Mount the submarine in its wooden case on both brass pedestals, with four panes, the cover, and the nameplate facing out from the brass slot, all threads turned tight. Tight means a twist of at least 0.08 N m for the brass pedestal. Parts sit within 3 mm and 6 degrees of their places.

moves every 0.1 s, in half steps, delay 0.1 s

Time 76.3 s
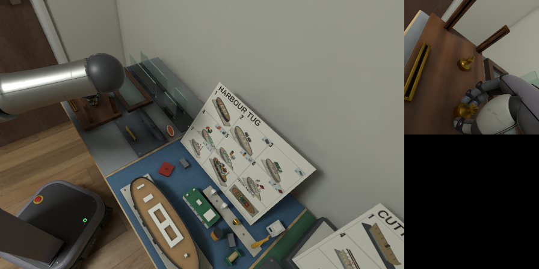C553 R410680417500600500487500599019t512521604i520552606m505554605r491536547e454586356

Rt503515496e468450545
Rt503517496i498492498m500494498e462448548
Rt503519494i498491497m500493497e457448550
Re454452550
R497500500500508500500e454458550
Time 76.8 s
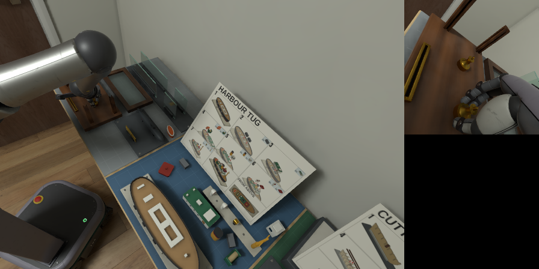C553 R410680417500600500487500599018t513521605i520552606m505553605r491536547e446575366

R499500501500526500500
R499500501500552500500
R499500501500586500500
R499500501500612500500
R499500501499628499500
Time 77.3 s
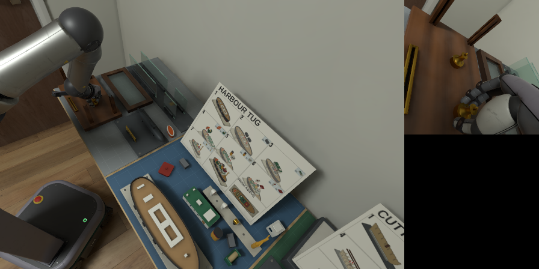C553 R410680417499600500521500598018t512521604i520552605m505553605r491536547e438572376

R497500500499634499500e456530559
R499500499499636499500
R499500499499636499500
R499500499499636499500
R496500498499634499500
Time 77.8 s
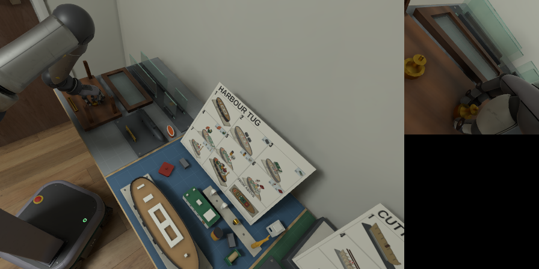C553 R411680417500600501592500538018t512521604i520552605m505553605r491536547e430579387

R496500498500636500500
R496500498499636501500
R496500498499636501500
R496500498499634501500
R496500498499634501500
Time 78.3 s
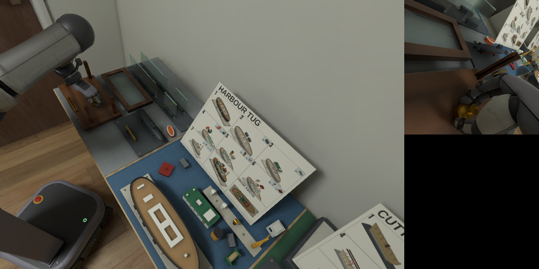C553 R411680417501600501583500444018t511522604i520552605m505554605r491536547e428588390

R496500498500636503500
R497500500500636503500
R497500500501636501500
R496500501500634500500
R496500501500636500500
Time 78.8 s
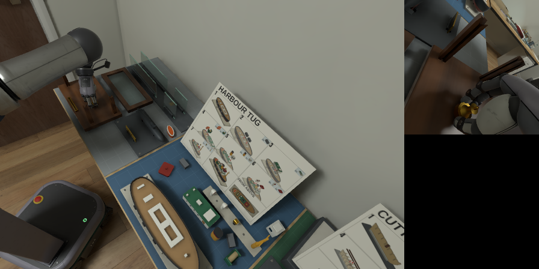C553 R410680416501600501500501400018t512523604i520553606m505554605r491536547e434594386

R496500501500636503500
R499500501500636503500
R499498501501634501500t503517495i498489497m500492497
R499498501501634501500
R499500501501634501500
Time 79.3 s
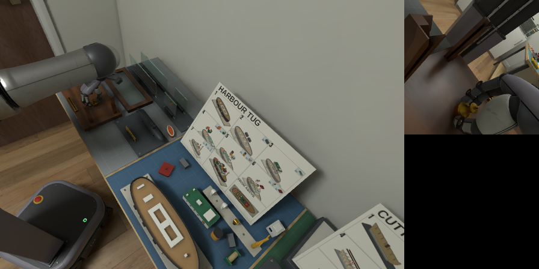C553 R410680417501600500416501445018t513523604i521553606m505554605r491536547e447595372

R499500501501634501500
R499500501500634500500
R499500501500634500500
R496500501501634501500
R493500501501634501500
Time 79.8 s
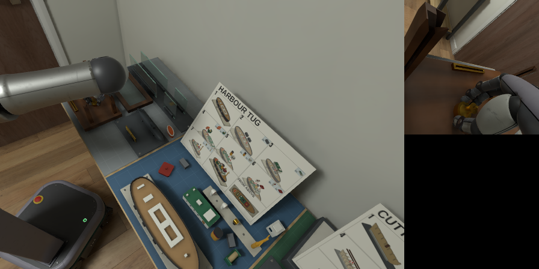C553 R410680417501600499408501539018t514523604i521553606m505553605r491536547e454588357

R493500501501632504500
R499498501501626501500
R503498500501606499500t503520494i499494497m500495498
R504498499500578494500
R503498497499544496500
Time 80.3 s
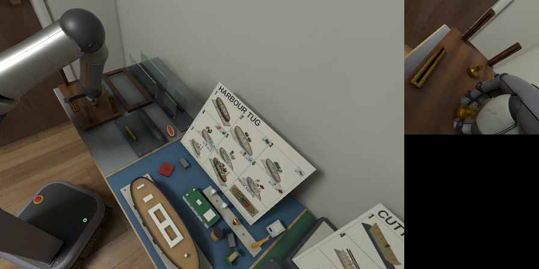C553 R410680417499600500473499596018t512521604i520551605m505552605r491536547e437568374

hold
Ri498491498m500493498
R500498500
hold
R500500500t501515496i498491497m500494497
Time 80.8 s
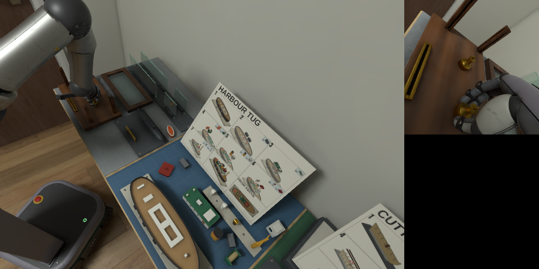C553 R410680417500600500486500599018t513522604i521552606m505553606r491536547e434567376

R500500500500496500500t500507499i499496499m500497499
R500500500500488500500t500499500i500501500m500501500
R499500499500468500500t500499500i500502500m500502500
R497500500500446500500t500498500i500503500m500503500
R493500498500418500500t500497500i500504500m500504500
R492500500500394500500t499494500i500509500m500507500r500499503
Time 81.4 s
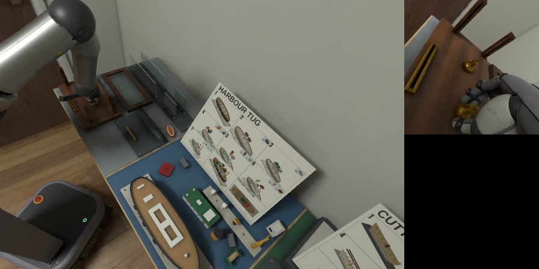C553 R410680417500600500466500594024t514519605i521555606m505556605r491536547e441570370

R500500500500380497500t499494500i499507500r500498505e606640382
R513498499502378496500r501498505
R517496498501376499500r500499505
R507494496500370500500t500502500r500500504
R499496499500366503500t500503500
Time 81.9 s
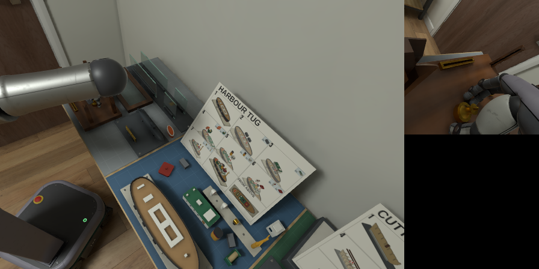C553 R410681417501600500406501535037t513513605i520563606m505562605r492533553e454595357

R494496500499364501500t500503500
R496498498499364501500
R496498498499364501500
R497498497500362500500
R497498500499362499500
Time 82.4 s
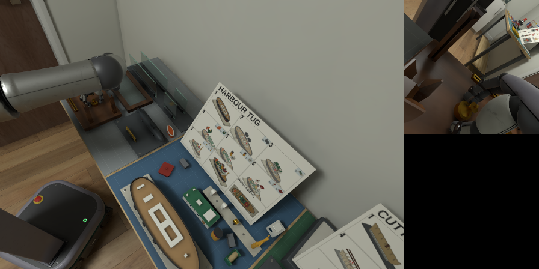C553 R410680417500600501420500440034t513516605i520563606m505562605r491534555e445599375

R499498499499364499500
R499498499499364499500e438478562
R499498499500364497500
R499498499500364497500
R499498499500364497500
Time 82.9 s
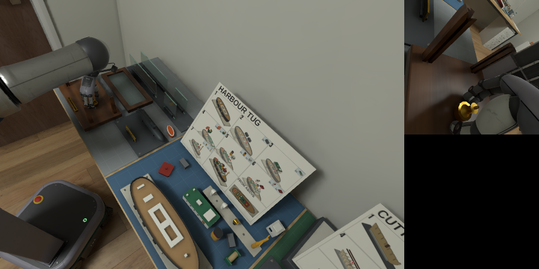C553 R410680417499600500507501400034t513516605i520563606m505562605r491534555e433595387

R500498500499364499500
R500498500499364499500
R497498500500364500500
R497498500500364500500
R497498500500364500500
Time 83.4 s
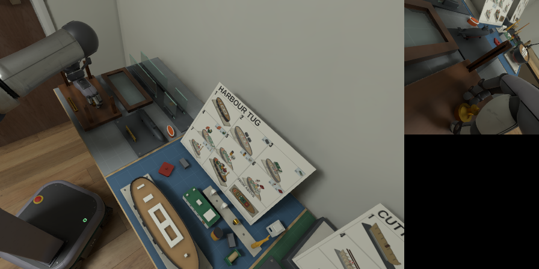C553 R411680417500600500588500453034t513516605i520563606m505562605r491534555e429587389

R499498499500366500500
R497498500500366500500
R497498500501366499500
R497498500501364499500e532462458
R497498500500364500500
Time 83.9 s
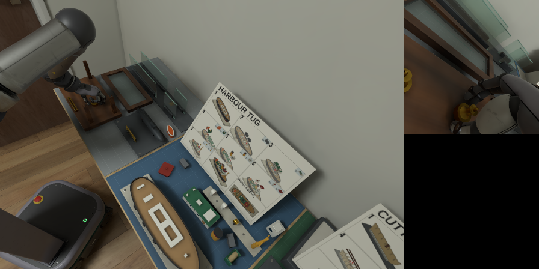C553 R411680417500600500588500548034t513516605i520563606m505562605r491534555e432577384

R496498498500364500500
R496498498500364500500
R496498498500364500500e550484430
R499498499500374500500
R501498499500394500500
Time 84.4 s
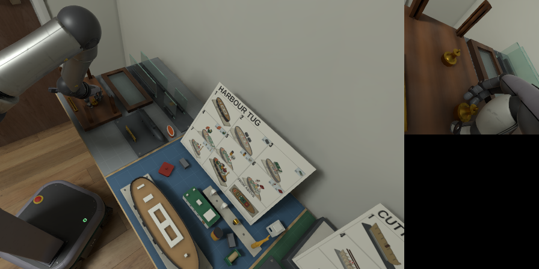C553 R410680417500600500507500600034t513516605i520563606m505562605r491534555e442572371

R501498499500424500500
R501498501500458500500
hold
hold
hold
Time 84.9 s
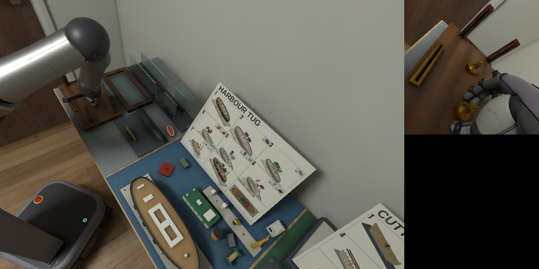C553 R410680417500600500464500593034t513516605i520563606m505562605r491534555e445573365

hold
Rt500505500i500492500m500495500
hold
Rt500505500i500492499m500495500
Rt500505500i500492499m500495500
Rt500502500i500497500m500495500
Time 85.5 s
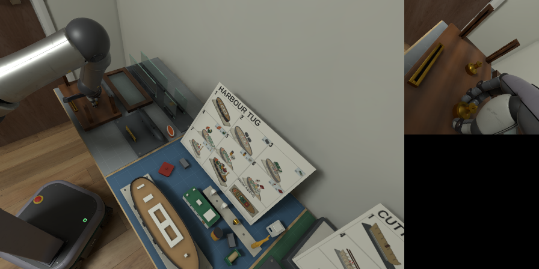C553 R410680417500600500464500593022t513521605i521555606m505556606r491534555e446574365

Rt500500499m500494500
Rm500494499
Rt500508498i499493498m500498498
Rt501515497i498491497m500496497r500500498
Rt501520495i498489497m500493497
R499498499501510499500t501514497i498491497m500495498r500500497
R497498500501528499500
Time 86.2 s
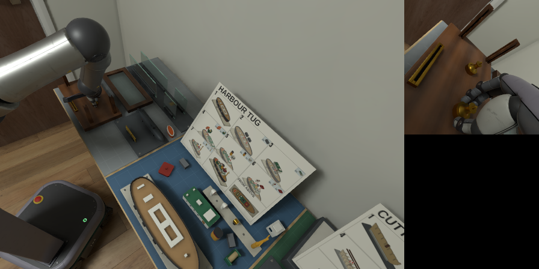C553 R410680417500600500464500593018t512522604i520554606m505553605r491534553e445574365

R496498501500560500500t502512497r500500498
R497498500500594500500t502513497r500500498e465494548
R497498500500622500500t503514497r500500498
R499500499500634500500t503517496m500494498r500500498
R499500499499638499500t504519494i499490497m500493497r500501498
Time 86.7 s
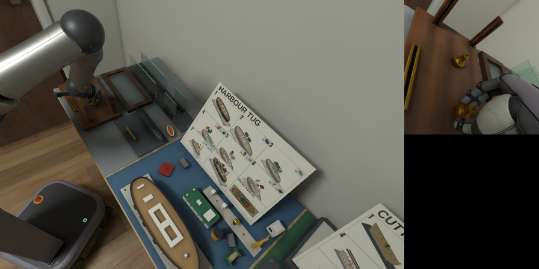C553 R410680417499600500521500598019t511521605i520553606m505553605r491534550e439573375

R499500499499640499500t504520494r500501498e456534562
R497498500500640497500t505519494
R497498500501640499500r500501499
R496498501501640499500
R497498503500642500500
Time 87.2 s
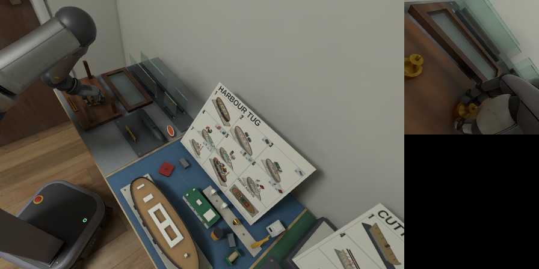C553 R411680417500600500594500534018t511522604i521553606m505552605r491535548e430581386

R497498503500642500500
R497498503500640500500
R497498503500640500500
R497498503500640500500
R499498501500642500500
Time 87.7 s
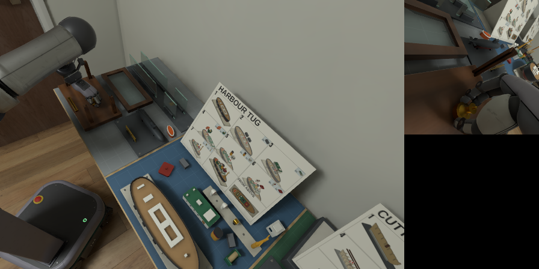C553 R410680416500600500578500437018t511522604i521553606m505553605r491536548e429590390

R499498501500642500500t506518495i497489496r500501499
R499498501500642500500
R500498503501640499500
R501498501501640499500
R501500501503640500500
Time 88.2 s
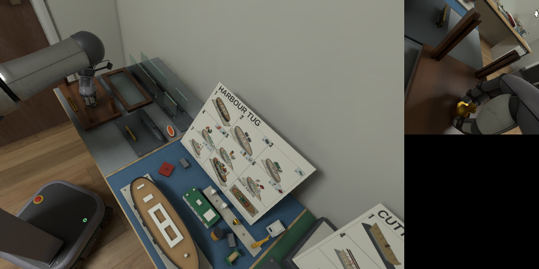C553 R410680417500600500487500401018t513522604i520554606m505553605r491537547e436596385

R501500501501642501500
R500498500501642501500
R501498499500642500500
R501498499500642500500
R501498499500642500500
